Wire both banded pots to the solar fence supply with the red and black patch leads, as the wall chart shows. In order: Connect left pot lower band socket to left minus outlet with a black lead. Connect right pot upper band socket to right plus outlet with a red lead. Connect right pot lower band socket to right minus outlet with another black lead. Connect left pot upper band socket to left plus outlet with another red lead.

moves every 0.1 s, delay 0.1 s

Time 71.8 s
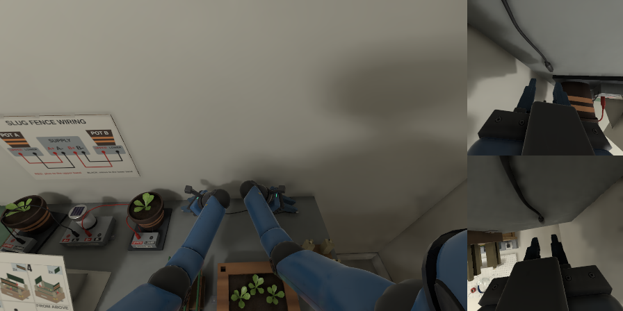C544 R566697375587550500500501600025e537645301 L449697376433567533456500410036e464640283

hold
L500500500
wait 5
L499499500
hold
hold
hold
R501508500 L500509500
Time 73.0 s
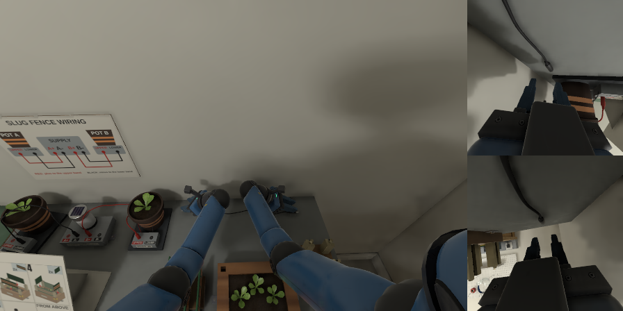C544 R566697375587550500500500600025e537645301 L449697376433567533456500410036e463640283

R501517500 L499518501
R500519499 L499519501500501500500
R500517500 L499516501
R500513500 L500513500
R500509499 L500509499
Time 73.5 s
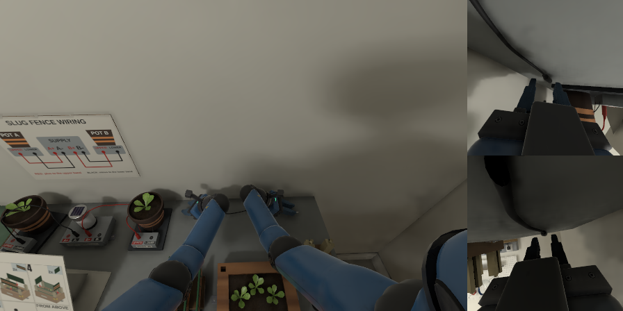C544 R567705375587550500500500600025e536642305 L448705377433567533456500410036e464637287

hold
L500502499
hold
R500502500500500500475 L500502500499500500464
hold
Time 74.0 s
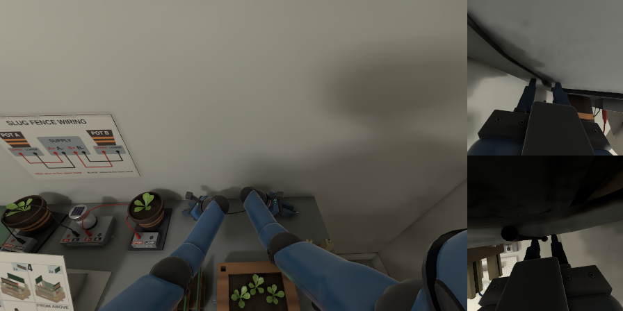C544 R567706375587550500500500600025e536642307 L448707377433566533455500410036e465636288

L500502500500500499500
hold
R500502500500500501500 L500502500
hold
hold
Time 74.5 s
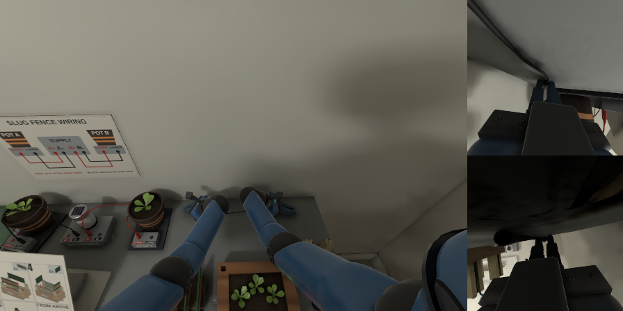C544 R567706375587549500500500600010e536642307 L448707377433567533456500410010e465636288

hold
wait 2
R500498501 L500498501
R500493501 L500493501
R501488501 L500487500
R500483499 L499483499
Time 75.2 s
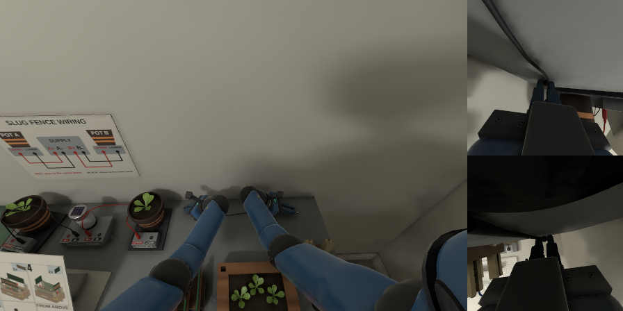C544 R566704374586550500500500600010e536643303 L448705377434567533455500411010e464638285

R496476499501500501500 L499474500502499499500
R489470501503500503500 L498464502505496497500
R478470503507501507500 L491455503512489494500
R467473505511501510500 L482450503519482491500
R463477504512501511500 L475453500521479490500
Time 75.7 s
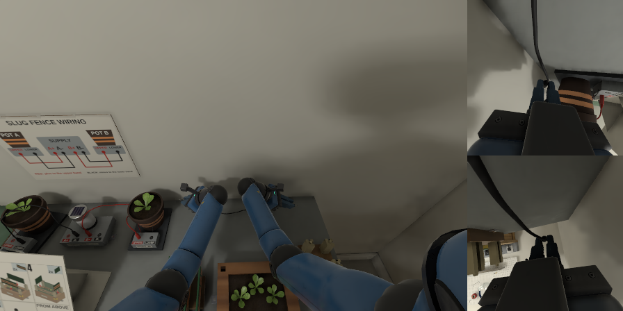C544 R559691376582557504501492600010e536647298 L446686378435567535466515407010e460642281

R463481503512501512500 L471458497521479490500
R463484501511501513500 L469462493521478490500
R464486499510501513500 L469465490521478490500
R464487498509501513500 L468469486520478490500
R463487497509501513500 L467471483520477490500
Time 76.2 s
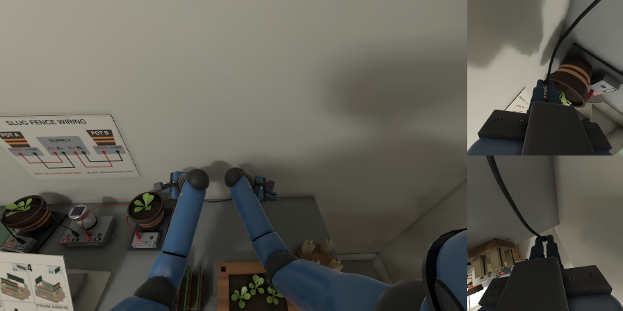C544 R539681376567573516507472596010e532648294 L430665374434567535511554417010e454646277

R462488495508500514500 L467474481520477491500
R462489494507500514500 L467476479520477491500
R462489492506500514500 L467478476519477491500
R462489490505500514500 L468480475519477491500
R462490488504499514500 L469482473519477491500
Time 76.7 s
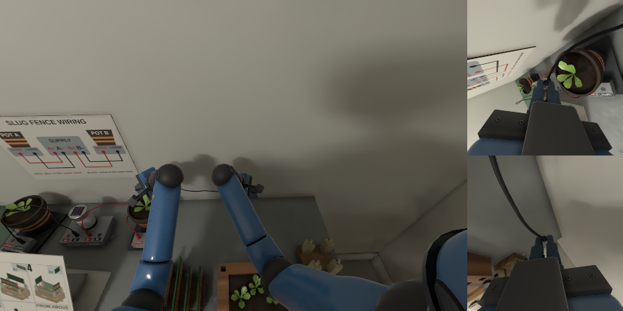C544 R518675373546585527516462591010e529649291 L412651363432566531551573456010e448649273

R461491486503499514500 L469484471519476492500
R462493484502499513500 L468486470519476492500
R462494482500499513500 L468488469519476492500
R461497480499498514500 L468492467519476493500
R460499477498497514500 L468495467519476493500
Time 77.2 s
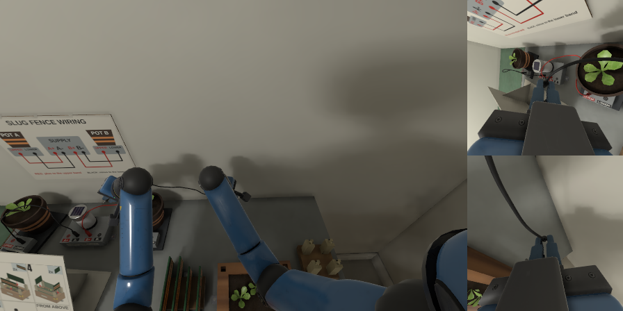C544 R497671364523592531524464590010e526650287 L394644346430567525571569512010e442651266

R458502473496497513500 L469500468519476493500
R453504470494496514500 L470504470519476493500
R447503470494494515500 L474510478518479492500
R442500472494493516500 L479515488517484492500
R439497474494492517500 L484518498517488492500
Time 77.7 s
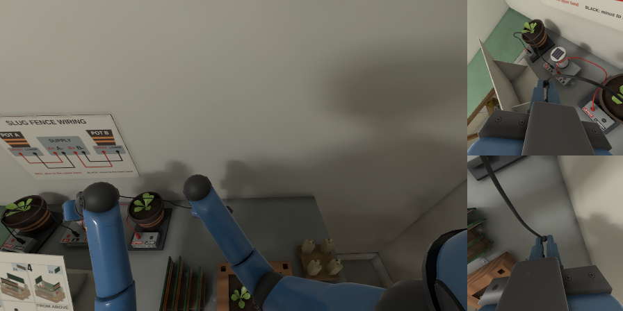C544 R471672349495597524524478595010e523650283 L379646332431570519563546563010e437654259

R437494477495493518500 L488521506516490491500
R437494480495493519500 L491526512516492490500
R437496482495494519500 L493531517516494490500
R439504487495495518500 L494540520515496491500
R445514494495496515500 L494548520513497492500
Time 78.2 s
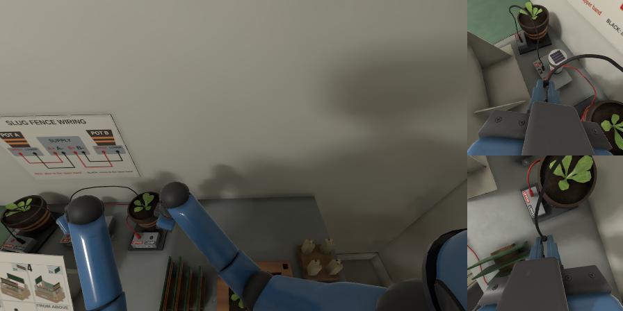C544 R436670337462592512517494598010e515647284 L372661337439574530556513582010e436655254

R462528504497497510500 L495552515509498494500
R481538511499499505500 L496549509504499497500
R494535512 L498538504
R501526510 L500526501
R502515506 L501513500
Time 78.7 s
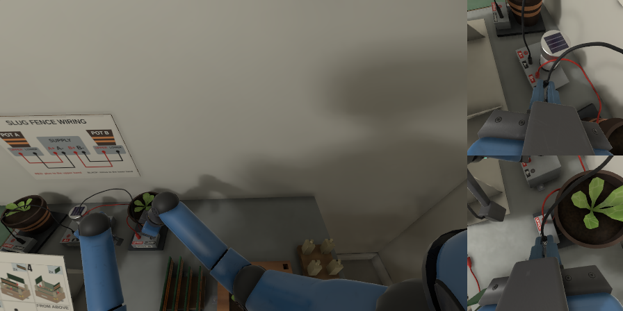C544 R422686339450587506514501599010e513645286 L370685342444575536554500584010e437656250

L500504499
hold
R501500500 L500500500
hold
hold
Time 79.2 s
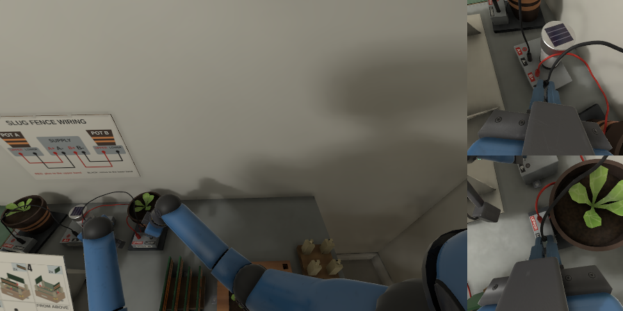C544 R423688341450587507514500599010e513645286 L370688343444574536554500584010e437656250

hold
R500500500
hold
hold
hold
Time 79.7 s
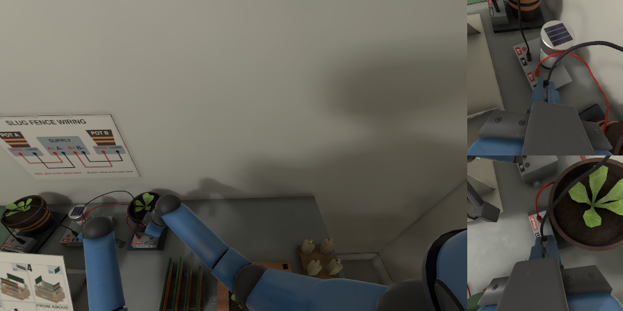C544 R422688341450587506514500599010e513645286 L370688343444574536554500584010e437656250

hold
R500504500 L499504500
R500508500 L498508500
R499508500 L498508500
R499507500 L499506500
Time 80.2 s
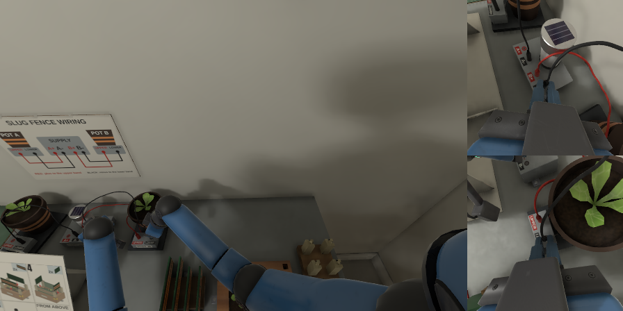C544 R422691341450587506514500599010e513645286 L369690343444574536554500584010e436656250

R500507500 L500507500
R500507500 L501508500
R501506500 L501506500
R500505500 L500505499
hold
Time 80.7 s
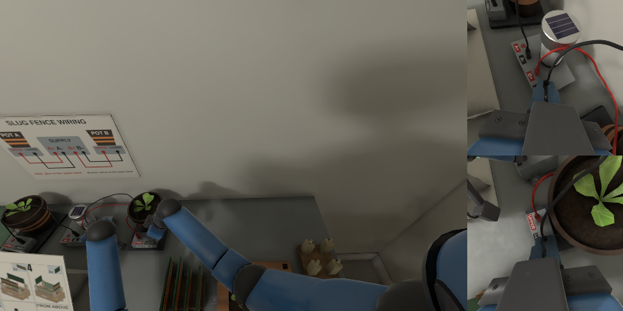C544 R422694341450586507514500599010e513645286 L369693343443574537554500584010e436656250

hold
R500508500 L500508500
R500512500 L500513500
R501513500 L500514500
R501515500 L500518499
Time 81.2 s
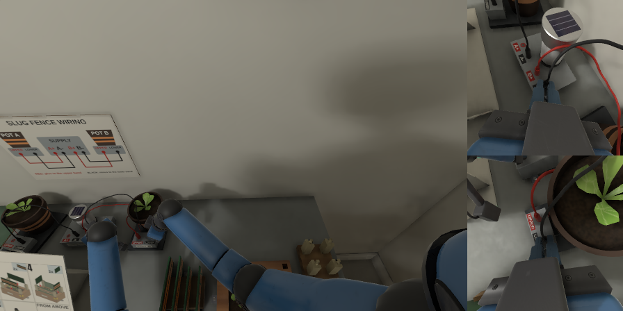C544 R421695342449586507514500599010e512645287 L368694344442573537554500584010e436657250

R500515500 L500518500
R500512500
R500511500 L499513500
hold
hold
R500506500 L499507500
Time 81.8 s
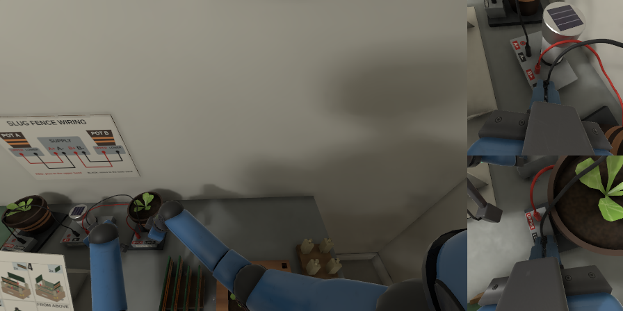C544 R421696342448585508514500599010e512645287 L368696344442572538554499584010e436657250

R500502500499500497510 L499502500497500497510
R500501500499500498509 L499501500498500498500
hold
R500501500500500499500
hold
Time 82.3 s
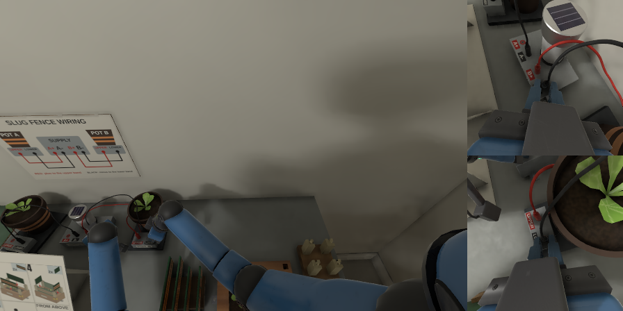C544 R422697341450587507514500599020e513645286 L369696343443574536554500584020e437656249

R500500500
R501499500 L501499500
R503492500 L504493498
R506484499 L507485495
R509475498 L509476494
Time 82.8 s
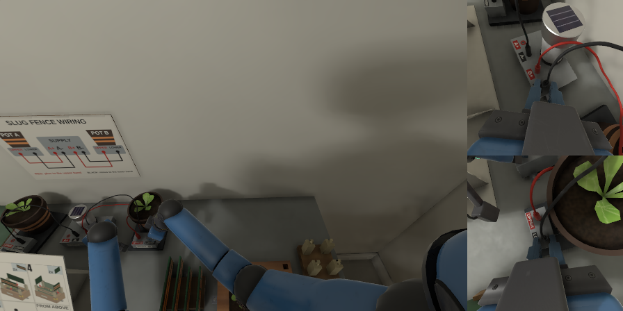C544 R424693340451587507514500599019e514645285 L371693342444574536554500584020e438657248

R509466498 L510468494
R508455499 L509458494
R509448500 L509450495499501500500
R517450506503501498500 L516447499498504501500
R527457513507502496500 L526449505496509503500
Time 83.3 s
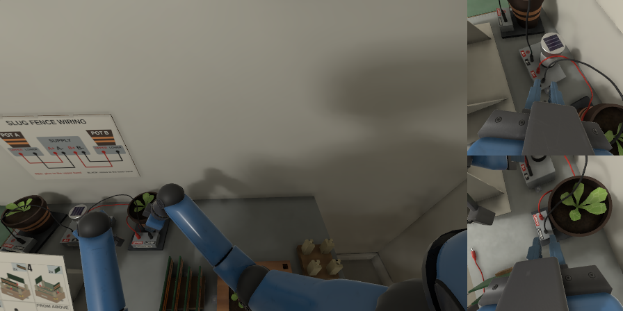C544 R430669341451587509515498599019e515645286 L377669339444574537557501582020e438657250

R539474523511504494500 L537460514492516505500
R549491532514506491500 L544473522489522508500
R553506536515506489500 L547487526488524509500
R553513537516505488500 L548496528489524510516
R554517535516505487500 L547503526488524510500
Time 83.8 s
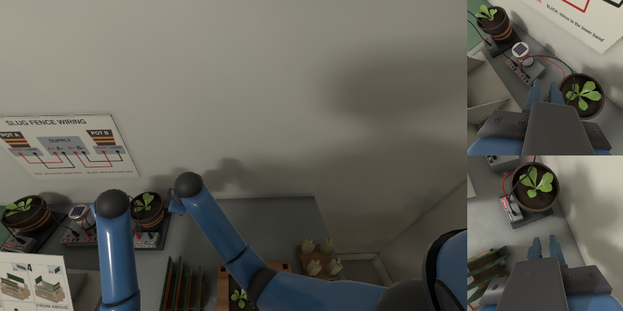C544 R455665357467588535521471593019e523649285 L400656351449574544581524553020e441655258

R555519532516504485500 L546508524488524510500
R557518528515503483500 L547512521488524511500
R558517525515502482500 L548515519488524511500
R560516522514501480500 L548520515487524512500
R561515519513500479500 L547525511486524512500
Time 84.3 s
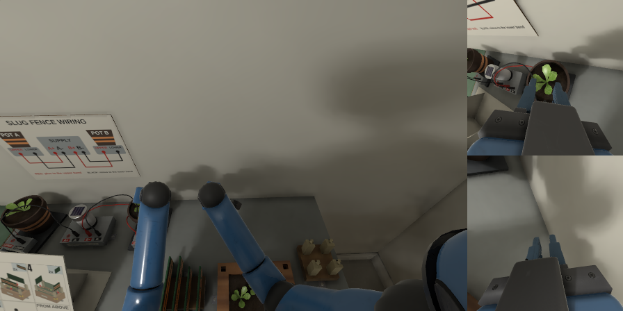C544 R486674372496580559510441580019e533654278 L426664362454575548586550504036e448653262

R557512515512499479500 L541529505485521512500
R550509511510499480500 L534530499486519511500
R538506507507499484500 L524527496488515509500
R526504503504499489500 L515522494491510506500
R513502501502499494500 L507512496495505503500
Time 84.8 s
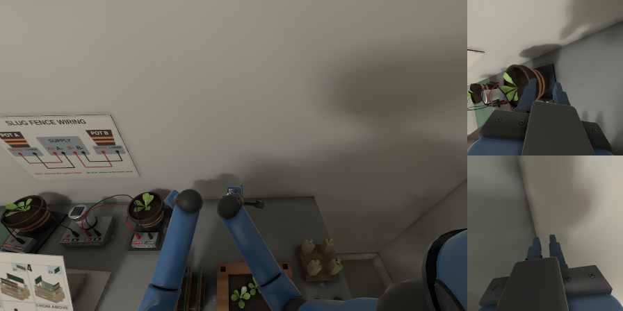C544 R509679378518568571489430570019e541657270 L443679362454578544571561465036e453653261

R504500501501500497500
hold
hold
hold
R500495499e500496499 L500495500e500495500
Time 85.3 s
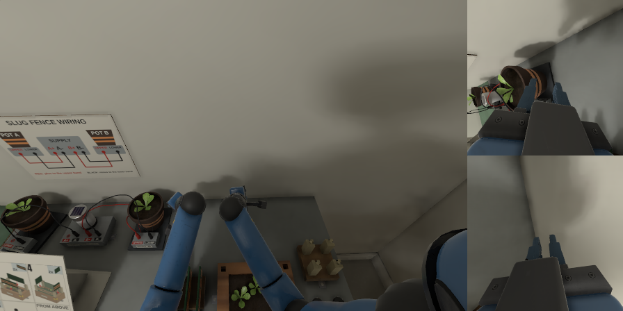C544 R511679378519567571487430570019e541657270 L443679362454578543570561463036e453653261

R500487499e500488499 L500487500e500487500
R499480500e500481500 L500479499e500481500
R499475500e500479500 L500475499e500479501
R500475499e500479500 L500476499e500479501
R500477500e500480500 L500477500e500479501
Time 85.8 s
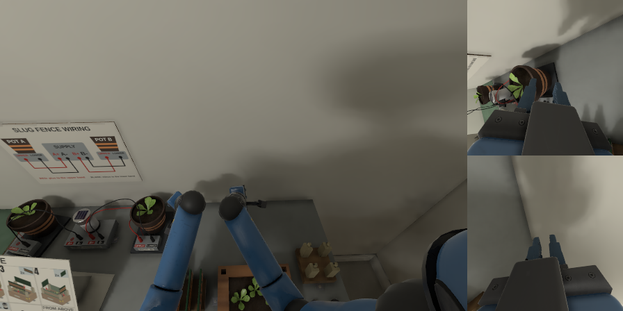C544 R510677378519567571487430570019e541657271 L443678362454578543570561463036e453653261

R500479500e500480500 L500479500e500480501
R500481500e501480499 L500482500e500480500
R500487500e501481498 L500487500e500481499
hold
hold
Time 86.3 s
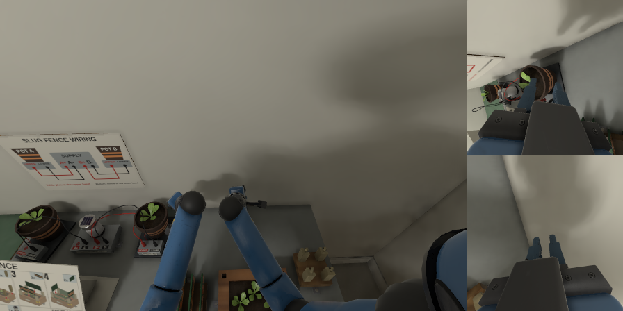C544 R510679378519567571487430570019e541657270 L443680362454578543570561463036e453653261

hold
hold
hold
B500501500
B497504499
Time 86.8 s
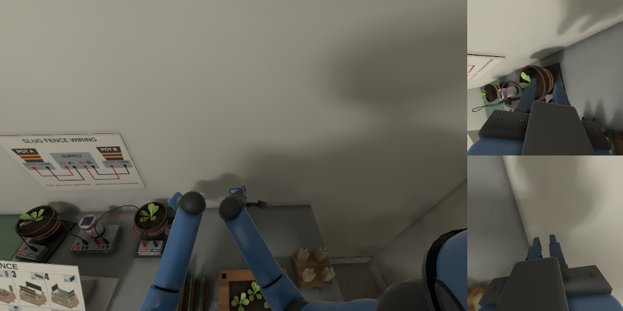C544 R510679378519567571487430570019e541657270 L443679362454578543570561463036e453653261

B492508497
B487514494
B484519492
B480523490
B475527488
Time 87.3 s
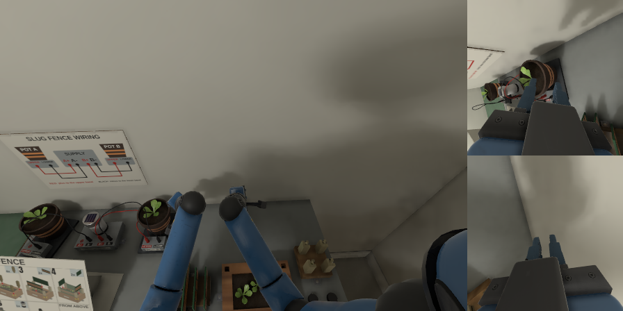C544 R510679378519567571487430570019e541657270 L443679362454578543570561463036e453653261

B472532487
B470534486
B468536484
B466539483
R500499499 B465540483
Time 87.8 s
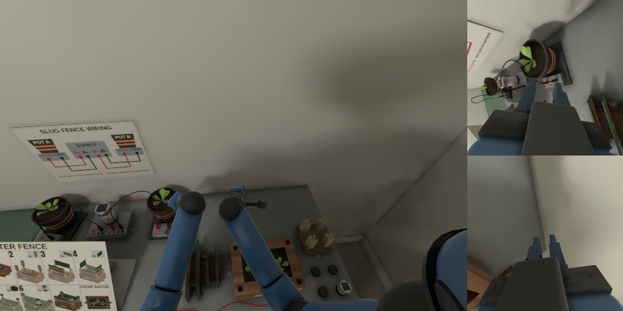C544 R510679378519567571487430570019e541657270 L443679362454578543570561463036e453653261

B465540483
B465539483
B466539484
B468537485
B470535485
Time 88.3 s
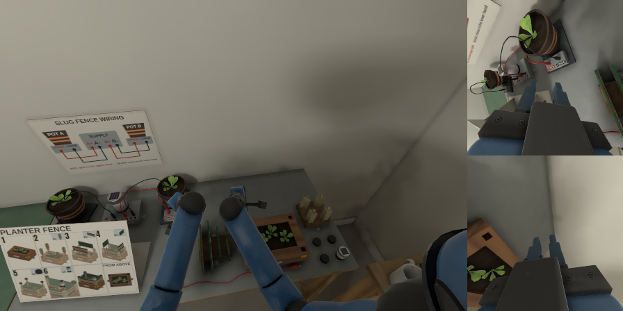C544 R510679378519567572487430570019e541657271 L443679362454578543570561463036e453653262

B472532486
B475528488
B479523490
B483519492
B488514494
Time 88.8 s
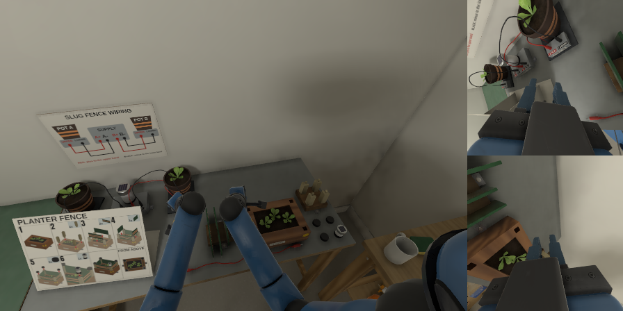C544 R511679378519567572487430570019e541657271 L443679362454578543570561463036e453653262

B492509496
hold
hold
hold
hold
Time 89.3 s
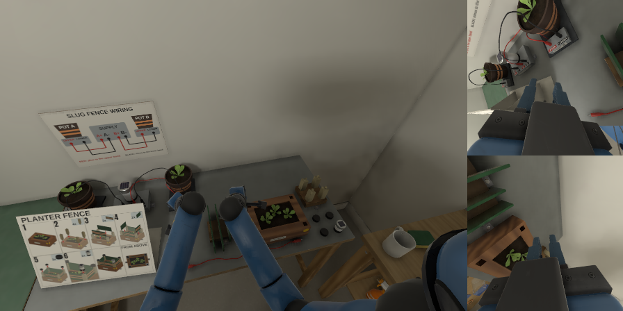C544 R510679378519567571487430570019e541657270 L443679362454578543570561463036e453653261

hold
hold
R510503496500501496500 L502506495497502503500
R524509493499501491500 L505513491492505506500
R536514490498502487500 L508519487488508508500
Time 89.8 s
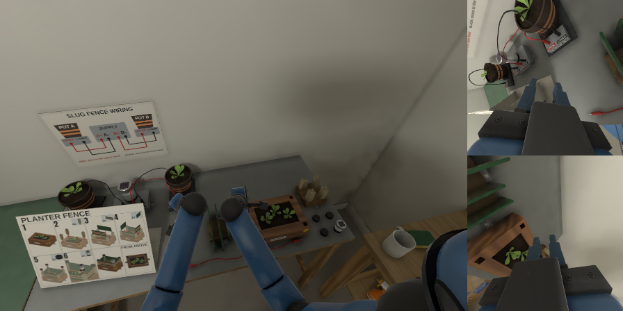C544 R516681377524566571483431570019e543658269 L445682360452578540566562457036e454653261

R544515487497503484500 L509523484486510510500
R550516482496503481500 L509525480484512513500
R552515479495502479500 L509526477482513514500
R551514475494502478500 L509526474481514514500
R550514473493501478500 L509526473480515514500
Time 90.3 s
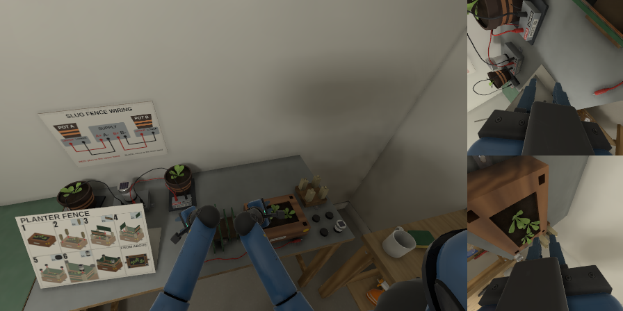C544 R542689367550559564464447577019e549659258 L449696349442576528538556426036e456654257

R548515471492500478500 L508525472479515515500
R547516469491500477500 L508524472479516515500
R542518467489499478500 L508523472478517515500
R537521466487497480500 L507522471478517516500
R528524469486495484500 L506519473480515514500
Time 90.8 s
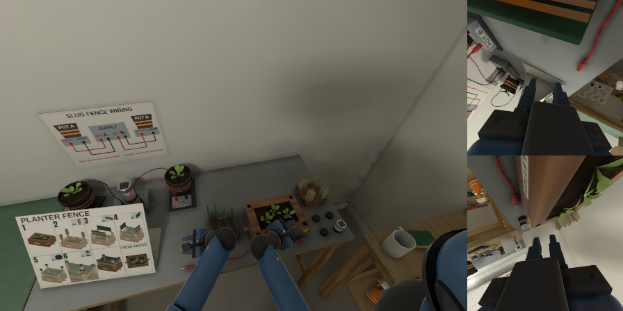C544 R566699350569545556446482582019e555658244 L453709333427566519498525403036e458655253

R521526472487495487500 L505516477482513511500
R514522478489496490500 L504512483486511509500
R509517485492496494500 L503509489491508506500
R505509492496498497500 L501505494495504503500
hold
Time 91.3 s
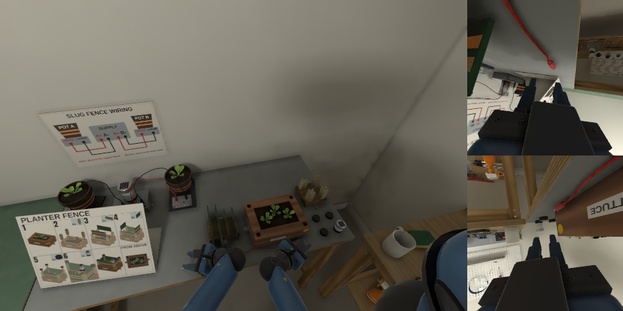C544 R574709339572543554439505579019e557657237 L456715325421559518478501402036e460655251

R500500500
hold
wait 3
L501500500
hold
L501500501
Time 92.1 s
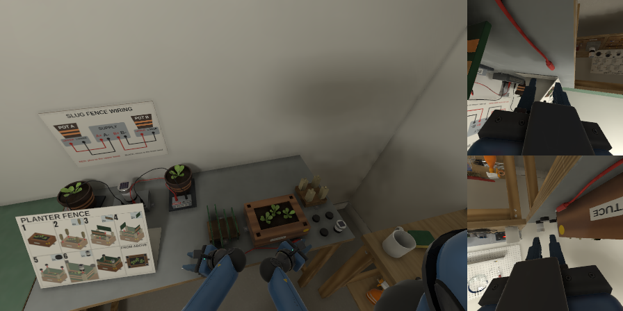C544 R574709339573543553439505579019e557657237 L456715325421559518478500402036e460655251

hold
hold
hold
L499509499
L499518498500499500500
R501500500 L499519498
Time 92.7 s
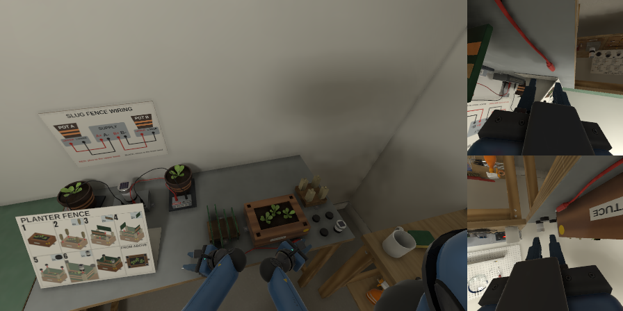C544 R574709339573543553439505579019e557657237 L456718325421559518478500402036e461655253

L500517500
L500513500
L500509500
hold
L500502500
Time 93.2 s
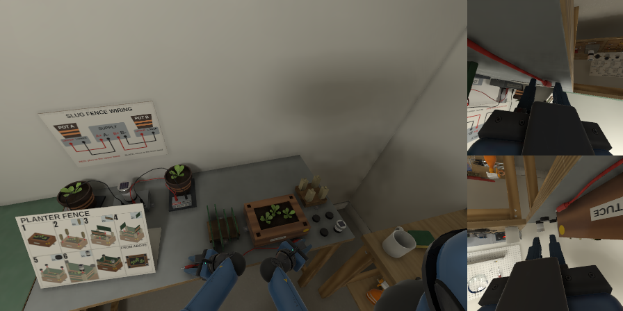C544 R574709339572543553439505579019e557657237 L455725325421558517479500402036e463654256

L500502500500500499464
hold
hold
hold
hold
